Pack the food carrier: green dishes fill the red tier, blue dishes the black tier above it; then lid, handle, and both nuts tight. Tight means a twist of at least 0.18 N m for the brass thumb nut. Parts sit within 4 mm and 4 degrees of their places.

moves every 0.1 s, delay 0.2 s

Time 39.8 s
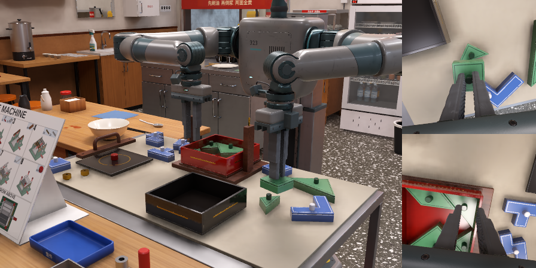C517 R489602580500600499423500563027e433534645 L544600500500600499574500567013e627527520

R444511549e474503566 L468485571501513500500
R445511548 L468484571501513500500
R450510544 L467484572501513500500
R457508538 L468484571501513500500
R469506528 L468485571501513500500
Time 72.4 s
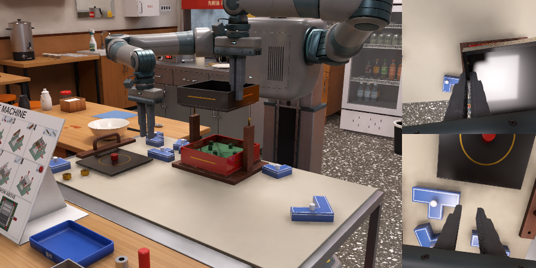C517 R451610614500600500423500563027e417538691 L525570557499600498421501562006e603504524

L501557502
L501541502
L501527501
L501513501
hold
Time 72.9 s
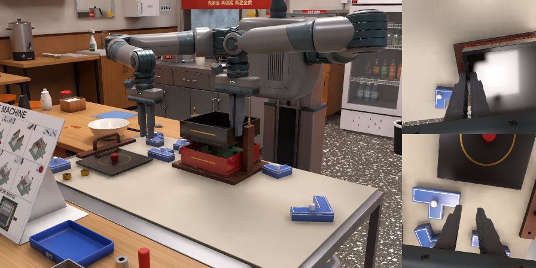C517 R451610613500600500423500563027e417538691 L525595558499600498423501564006e601517522

hold
L501498501502500500500
hold
hold
hold
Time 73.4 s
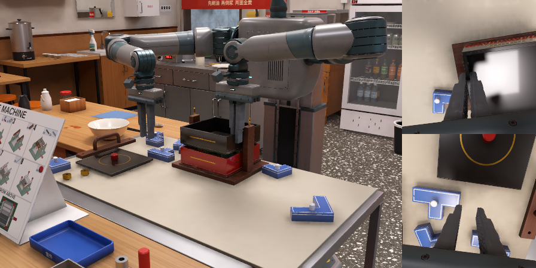C517 R451610613500600500423500563027e417538691 L525598558499600499423500564006e601519521

hold
hold
R502499500
hold
hold
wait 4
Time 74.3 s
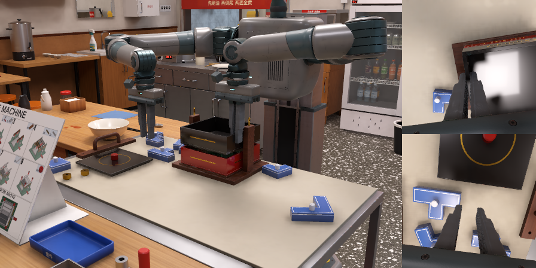C517 R451610613500600500423500563027e417538691 L525598558500600499423500564006e601518521

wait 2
L500501501502500501500
L500503501
L501505501
L501504501
L501505501
L501504501
L501503501
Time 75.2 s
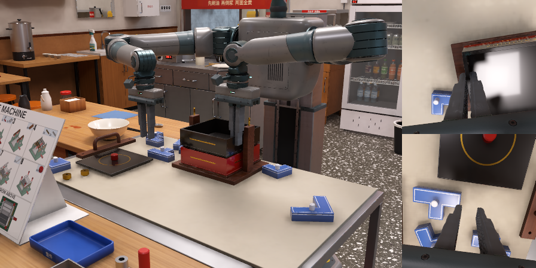C517 R451610613500600500423500563027e417538691 L525600558499600500423499564006e601520521

hold
hold
hold
R505497497 L500499501499500500521
R510495493
R519492486e503494477 L501499501
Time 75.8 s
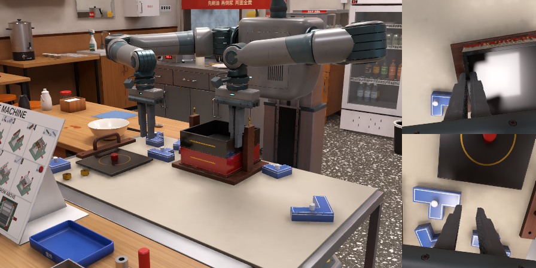C517 R451610613500600500423500563027e417538690 L525601558500600500423500564006e601521521

R526492480 L501498501
R530500477 L502494500
R530510478 L501486500e500491501
R522516484 L501473501e501484502
R514515491 L501459501500501500500e503477503
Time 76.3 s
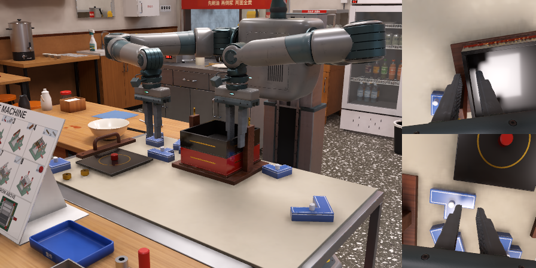C517 R460609606500600500423500563027e419537678 L525600558500600500423500564027e601520521

R507509497 L502447502500503500500e506473504
L504443501500508500500e508471505
R502500500 L508450502500518500500e510476504
L513463501500528500500
L518482501500539499500
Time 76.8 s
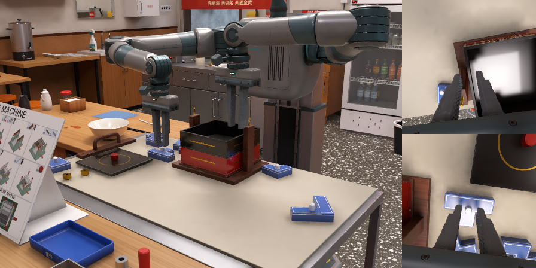C517 R465614602500600500423500563027e420539674 L526583558499600500425500567027e603511523

L522497501500547499500
L524506502500551499500
L524509502500553500500e519515496
L524510503500554500500
L523511502500553500500
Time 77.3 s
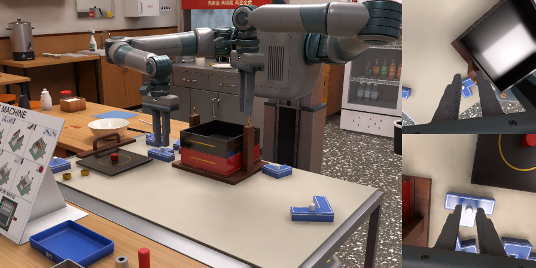C517 R465614602500600500423500563027e420539674 L534576558500600500481500598027e612511522

L523519502500551500500
L521528502500549500500
L521536502500547499500e515527497
L520539502500546499500e517526497
L520540502500545500500e517526499
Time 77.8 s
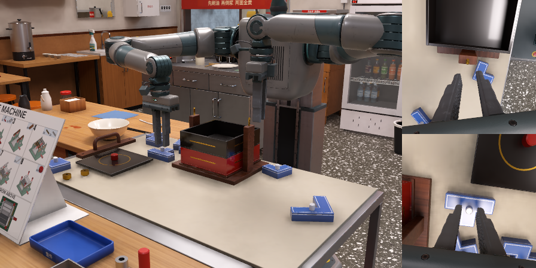C517 R465614602500600500423500563027e420539674 L543583559499600500549501587027e619518520

L520541502500545500500e519527499
L520541502500545500500
L520540502499544500500
L518536502499540500500
L515531502500534500500
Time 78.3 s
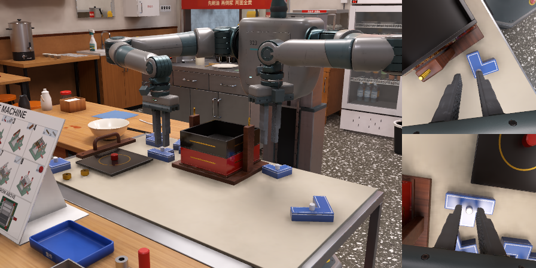C517 R465614602500600500423500563027e420540674 L551600559500600500593500536027e626529520

L511523502500525500500
L508515501500517500500
L504507501500509500500
L502502501500504500500
hold
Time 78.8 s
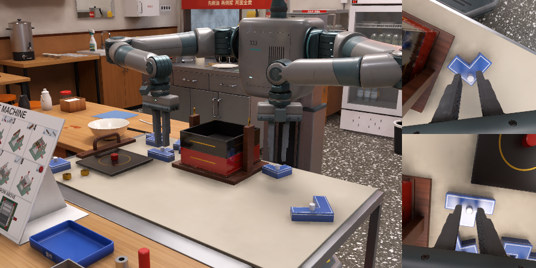C517 R465614602500600500423500563027e420540674 L557613559500600500599500489027e632538520

hold
hold
hold
L500499501
L499499501
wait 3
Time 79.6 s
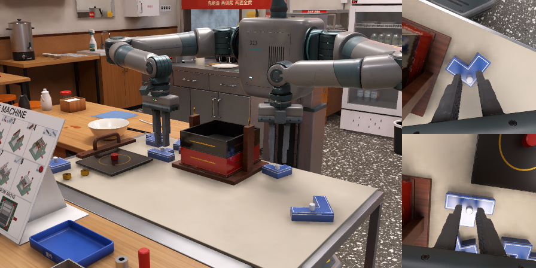C517 R465614602500600500423500563027e420540674 L557614559500600500599500485027e632538520

R500503502
R501508502499499500500
R501512502
R501512501
R500508501500500500500
hold
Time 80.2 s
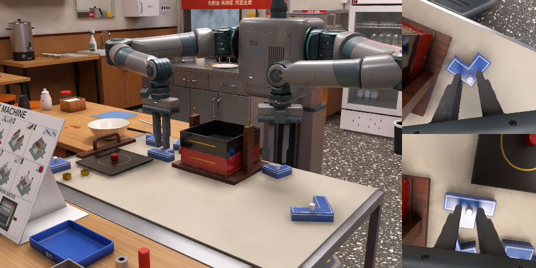C517 R465617602500600500422500563027e420542674 L557614559500600500599500485027e632538520

hold
hold
R501500501500500500473
hold
hold
R500499500
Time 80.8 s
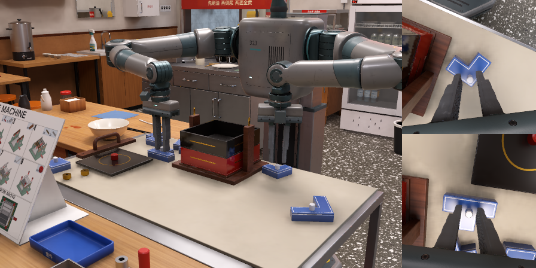C517 R465618602500600500422500563013e420542674 L557614559500600500599500485027e632538520

R501492500
R501482500
R502468500
R502460500
R502468500
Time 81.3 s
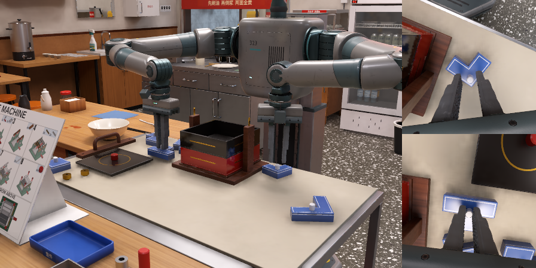C517 R465614602500600500422500563013e420540674 L557614559500600500599500485027e632538520

hold
hold
hold
R500498501
hold
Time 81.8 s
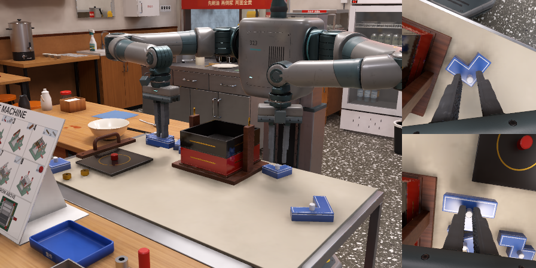C517 R466606602500600500422500563013e420536674 L557614559500600500599500485027e632538520

hold
R500498501
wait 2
R502488500
R503475499
R506457497
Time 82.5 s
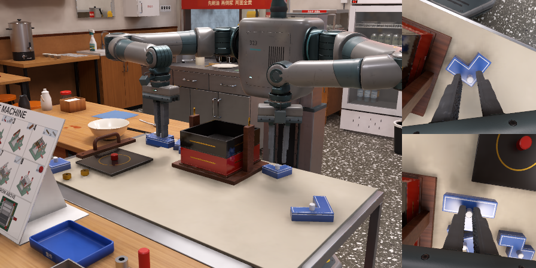C517 R466606602500600500422500563013e420536674 L557614559500600500599500485027e632538520

R509444495
R514434490e508461483
R520432485e513457475
R528439478
R535451472
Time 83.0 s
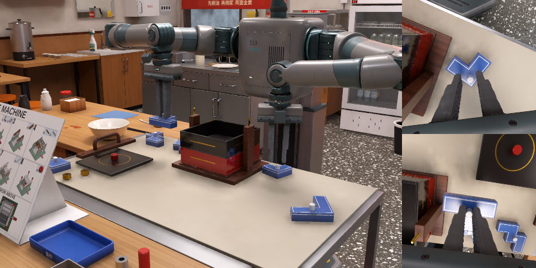C517 R469585599500600500422500563013e421526671 L557614559500600500599500485027e632538520

R545469465
R552485458
R558498454
R559505453499501500500e542498439
R558510455e543501444
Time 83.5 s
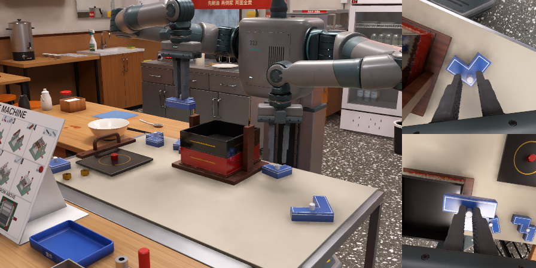C517 R489569582500600501422499563013e435513646 L557614559500600500599500485027e632538520

R553515458e542505450
R542525467
R529533477
R515533488
R506526496
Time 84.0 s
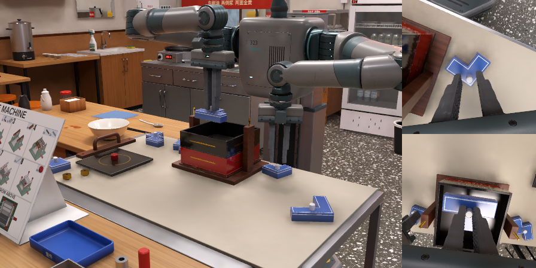C517 R510578565500600501423499563013e451515625 L558614559500600500599500485027e632538520

R501514500
hold
hold
hold
R500499502
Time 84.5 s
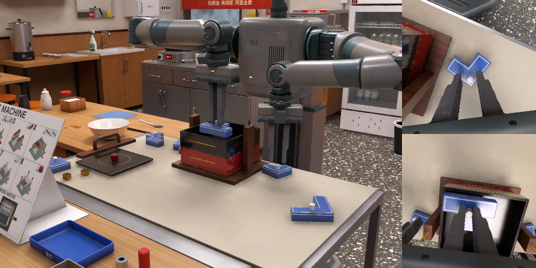C517 R511585563500600500423500563013e452520624 L557614559500600500599500485027e632538520

hold
R500499502
hold
R500500502
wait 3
R499501501
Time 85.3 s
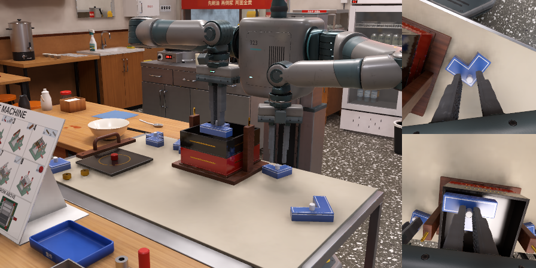C517 R511585563500600500423500563013e451520624 L557614559500600500599500485027e632538520

R499506501
R499514501
R500522502
R500525501
R500525500
R500521500
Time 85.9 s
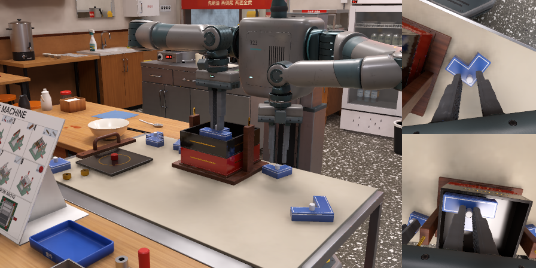C517 R511591563500600500423500563013e451524624 L557614559500600500599500485027e632538520

R500517500
hold
R500504501
hold
hold
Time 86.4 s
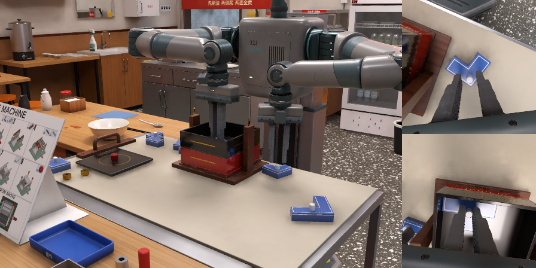C517 R511599563500600500423500563013e451529623 L557614559500600500599500485027e632538520

R500499501500500500514
hold
hold
R500498502
R500493502
R499485503
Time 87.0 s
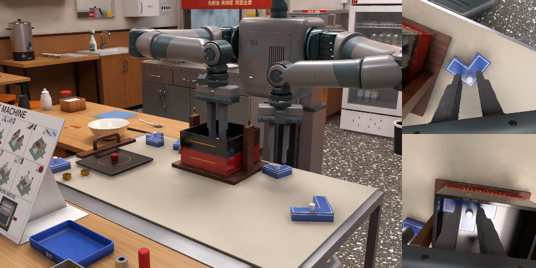C517 R511599563500600500423500563027e451529623 L557614559500600500599500485027e632538520

R497472506500501500500
R494462513500502500500
R487460528500505500500
R479464545500508500500
R472471558500511500500e463480545
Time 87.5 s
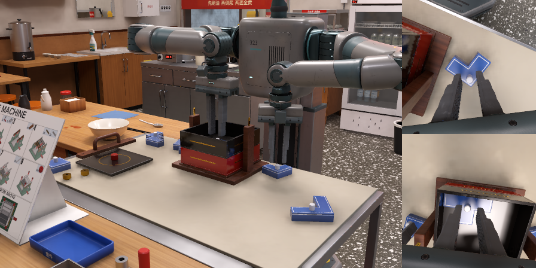C517 R511591564500600500423500564027e450524624 L557614559500600500599500485027e632538520

R468476566500512500500e460482553
R466484570501513500500e460488558
R466491571501513500500e461494562
R467499570501513500500
R468506566501512500500
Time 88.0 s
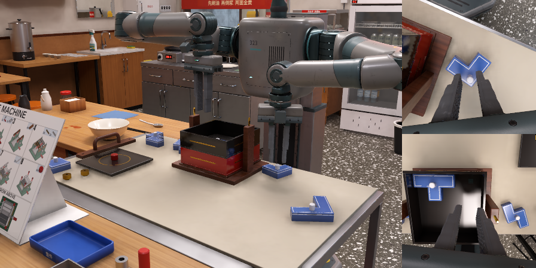C517 R499579587500600499434501575027e435515644 L557614559500600500599500485027e632538520

R473522557502511500500
R478539546502509500500
R484557535502507500500e483538533
R487565528501505500500e488544526
R490564523500504500500e491543522
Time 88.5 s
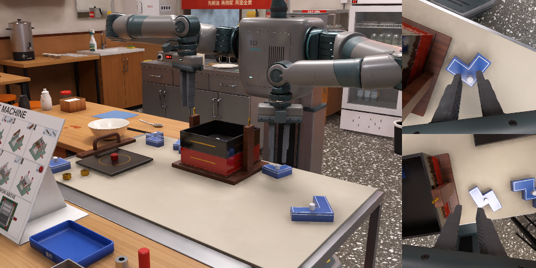C517 R487585614500600499448501585027e423519669 L557614560500600500599500485027e632538520

R492556520500503500500e493537521
R494542515500502500500
R496528510500502500500
R498515505
R500506503
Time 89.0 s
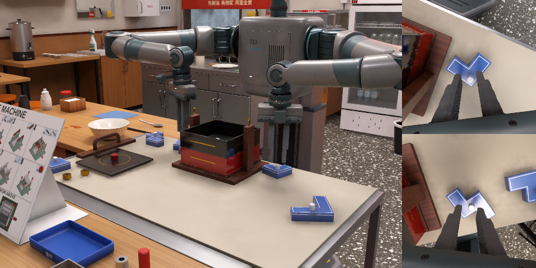C517 R482610623500600500453500588027e419536679 L557614559500600500599500485027e632537520

hold
hold
hold
hold
hold
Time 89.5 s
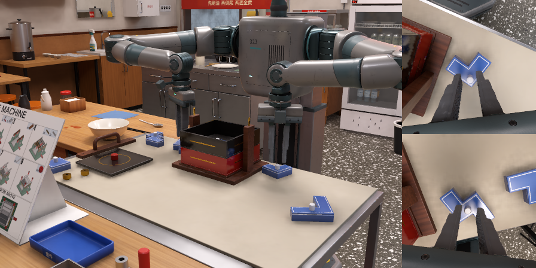C517 R482614624500600500454500589027e419539680 L557614559500600500599500485027e632538520

R501499500
R501499499
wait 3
R501503501
R501508501
R501512501
R501512501
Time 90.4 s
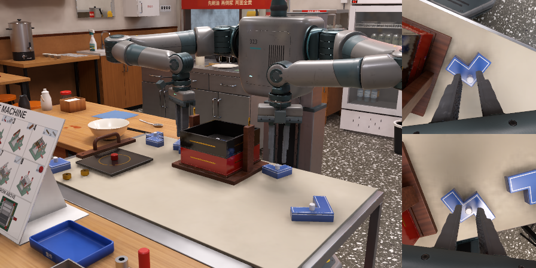C517 R482615624500600500454500589027e419539680 L557614559500600500599500485027e632537520

R501508501
R500504501
hold
hold
hold
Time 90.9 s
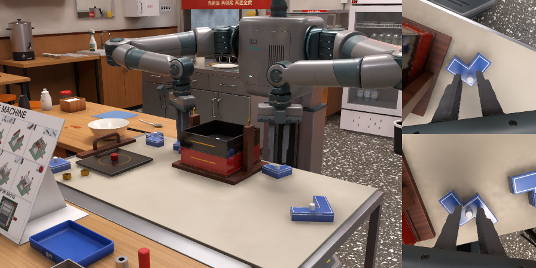C517 R482618624500600500454500589027e419542680 L557614559500600500599500485027e632537520

R501500501500499500473
hold
hold
R500498501
R501491501
R501481500
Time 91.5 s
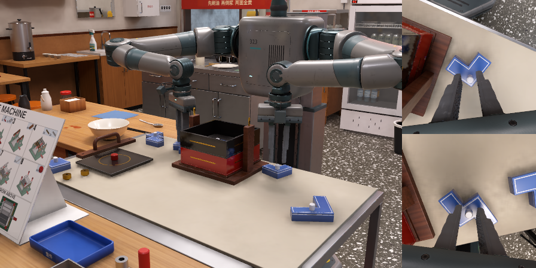C517 R482619624500600500453500588027e419542680 L557614559500600500599500485027e632537520

R503468500500501500500
R505461499
R505469500
hold
hold
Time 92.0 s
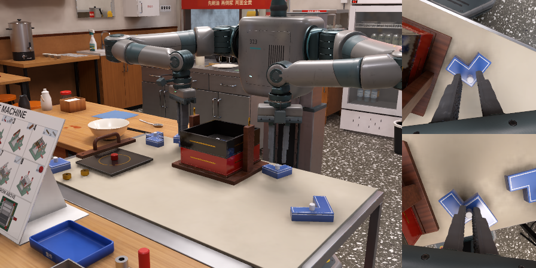C517 R483608624500600500454500589013e419535679 L557614559500600500599500485027e632537520

R500498501
hold
R500497501
R501488501e500490500 Le498500500
R501477501e501482499
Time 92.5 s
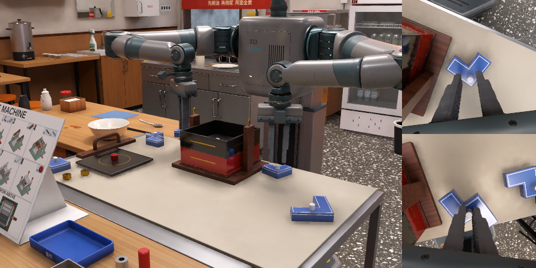C517 R483606624500600500454500589013e419534678 L557614559500600500599500485027e632537520

R501460501e501472501
R501447500e502464502
R506440497500502500500
R513438493500503500500
R524442485500506500500
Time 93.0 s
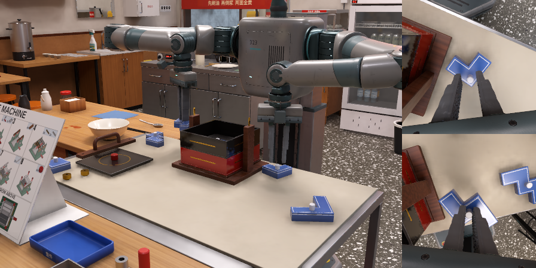C517 R483592624500600500454500589013e419522679 L557614559500600500599500485027e632537520

R533449476500508500500
R541464467500511500500e527467447
R544479458500513500500e531474441
R542494450500515500500e533484440
R538503444500515500500
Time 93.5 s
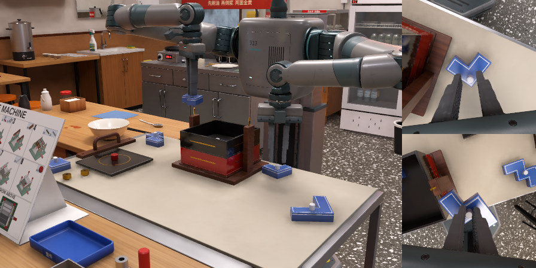C517 R493572616500600500463500593013e426509666 L557614559500600500599500485027e632537520

R531511441499515500500
R524518443499514500500
R515527454498511500500
R508533468498507500500
R503531483498504500500
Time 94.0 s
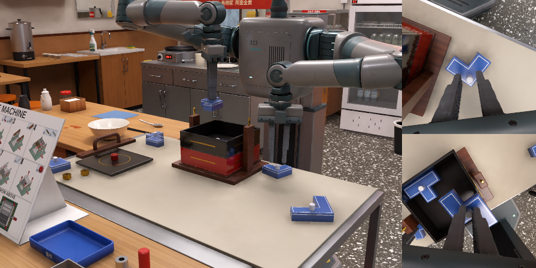C517 R510574589500600501486499599013e442507637 L557614559500600500599500485027e632537520

R500524493
R500514499
hold
hold
hold
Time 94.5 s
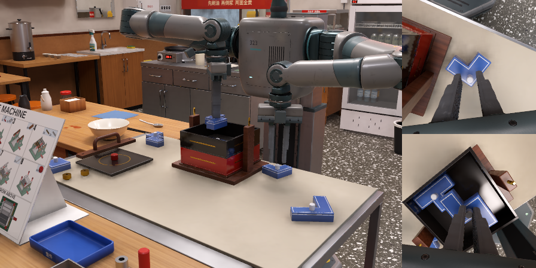C517 R511585583500600500491500600013e444513634 L557614559500600500599500485027e632537520

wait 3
R499499502
hold
R499499502
hold
hold
R500502502 L500504502
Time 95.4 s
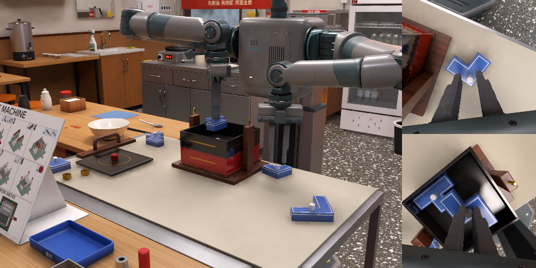C517 R511585583499600500491500600013e443513634 L557614559500600500599500485027e632537520

R500506502500499499500 L501508502
R500514502 L501512502
R500522501e499513498 L500511501
R500526501 L500508501
R500525500
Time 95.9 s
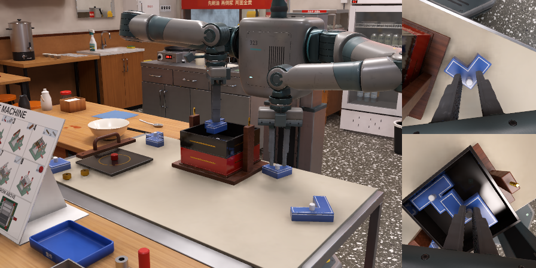C517 R511589583500600500490500599013e443515634 L558617559500600500599500485027e632539520

R500521500
R500516500
R500510500
hold
hold
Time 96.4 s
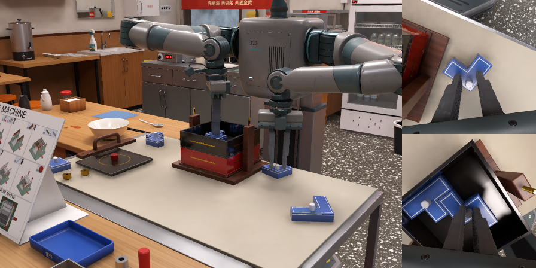C517 R511599582500600500490500599013e443522633 L558619559500600500599500485027e632540521

hold
R500499501500500500514 L499499501499500500473
R500498501500500500506 L499500501
hold
R500497501 L500498502500500500500
R500491502 L500491502
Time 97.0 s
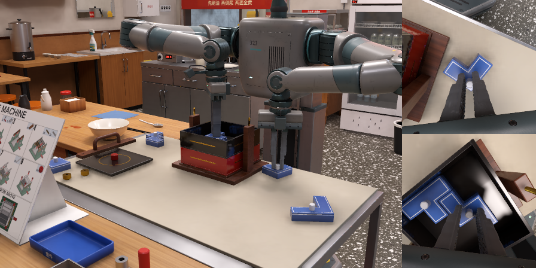C517 R511599582500600500490500599019e443522632 L557619559500600500599500485013e632540520

R500482502 L500481502
R500472502 L500468504500497500500
R500468502 L500461506500495500500e498477499
R500475501 L500469505
hold
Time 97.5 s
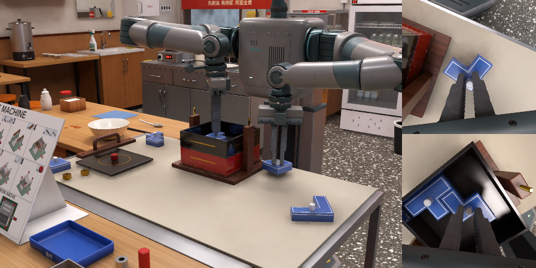C517 R511593582500600500490500599019e443517633 L558612560500600500599500487013e632536520

R500496501 L500495502500499499500
hold
hold
hold
hold
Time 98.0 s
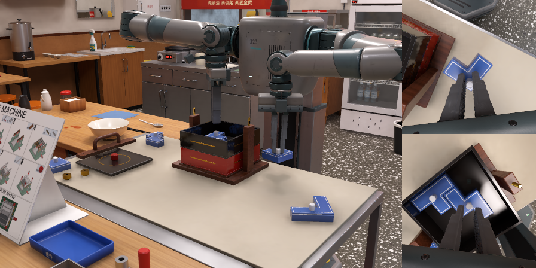C517 R511588582500600500490500599019e443515633 L557606561500600500600500490013e631533520

hold
R501499502 L500499502
hold
hold
hold
R498498508500500500508 L500490505500496500500
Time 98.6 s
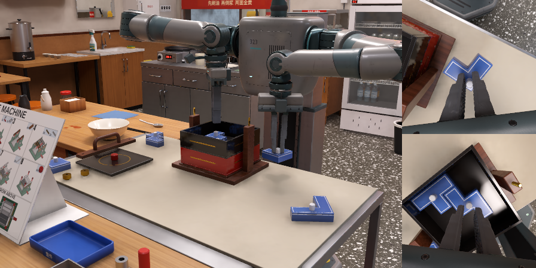C517 R511588582500600500490500599019e443515633 L558606561500600500600500490013e631533520

R495497517500499500500 L499479509500491500500
R489494532499497500500 L498464515500483500500
R482492546499496500500 L497454519500477500500
R475491559500495500500 L496450523500472500500e484467501
R468494566501494500500e466497556 L494452525500467500500e480462503
R464503567501494500500 L490460527500460500500
